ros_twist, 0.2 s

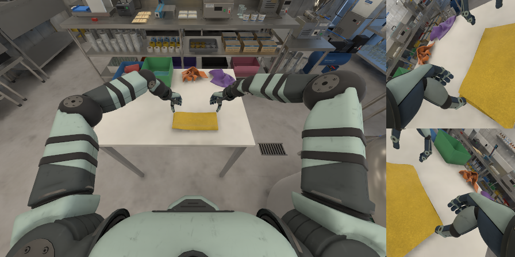R 627 -120 884, -12 14 -98, 92 39 -6, 52, tips 13 7 104, 18 72 106, 3 71 105, -11 72 103. L 629 92 877, -12 -3 -99, -89 44 10, 52, tips 13 -7 104, 18 -71 105, 3 -71 105, -10 -71 102. Base. Head 0 56. Camera 127 0 1412, 56 0 -83, 0 -100 0

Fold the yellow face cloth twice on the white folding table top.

right_twist: {linear: {x: -0.013, y: -0.004, z: 0.002}, angular: {x: -0.04, y: -0.10, z: 0.00}}
right_gripper: {position: 0.055}
right_thumb: {thumb_x: 0.000, thumb_y: -0.006, thumb_z: 0.000}
right_index: {index_x: 0.000, index_y: 0.009, index_z: 0.000}
right_middle: {middle_x: 0.000, middle_y: 0.006, middle_z: 0.000}
right_ring: {ring_x: 0.000, ring_y: 0.009, ring_z: 0.000}
left_twist: {linear: {x: -0.001, y: -0.011, z: 0.003}, angular: {x: 0.00, y: -0.04, z: -0.13}}
left_gripper: {position: 0.058}
left_thumb: {thumb_x: 0.000, thumb_y: 0.026, thumb_z: 0.000}
left_index: {index_x: 0.000, index_y: -0.027, index_z: 0.000}
left_middle: {middle_x: 0.000, middle_y: -0.027, middle_z: 0.000}
left_ring: {ring_x: 0.000, ring_y: -0.024, ring_z: 0.000}
cmd_vel: {linear: {x: 0.000, y: 0.000}, angular: {z: 0.00}}
head: {pan: 0.00, tilt: 0.00}
